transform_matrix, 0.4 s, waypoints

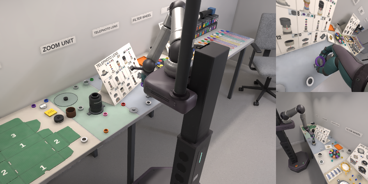R 410 -154 120, 0 0 -100, 71 -71 0, 37, tips 15 20 124, 24 72 125, 6 72 125, -9 41 57, -21 41 52. Base. Camera -536 944 1056, 55 -61 -57, -72 -69 3
matrix: 0.707 0.707 0.002 0.410 0.707 -0.707 -0.001 -0.154 0.001 0.002 -1.000 0.120; gripper: 0.037; thumb: 0.015 0.020 0.124; index: 0.024 0.072 0.125; middle: 0.006 0.072 0.125; ring: -0.009 0.041 0.057; little: -0.021 0.041 0.052
base: 0.000 0.000 0.000

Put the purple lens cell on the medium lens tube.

matrix: 0.851 0.525 0.001 0.399 0.525 -0.851 -0.001 -0.231 0.001 0.002 -1.000 0.169; gripper: 0.023; thumb: 0.016 0.035 0.121; index: 0.023 0.064 0.124; middle: 0.006 0.064 0.123; ring: -0.010 0.042 0.056
